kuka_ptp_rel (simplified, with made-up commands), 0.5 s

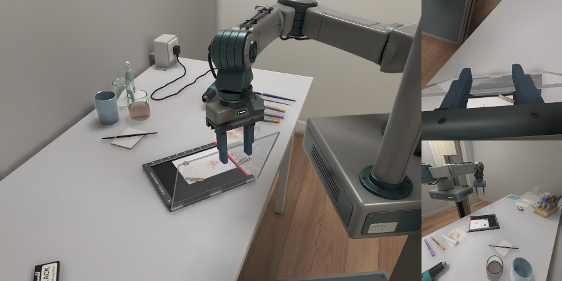R joints -28 89 95 124 -82 91 129, 74 400 957, -7 -4 -100, -39 92 -1, 50. Torso joints 592. Camera -556 511 1428, 82 -7 -57, -9 -100 0

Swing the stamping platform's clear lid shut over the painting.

PTP_REL {A1 3.08, A2 2.58, A3 1.62, A4 -4.22, A5 3.59, A6 0.47, A7 -7.02}
GRIP(49.9)
SET_torso({t1 4.0})
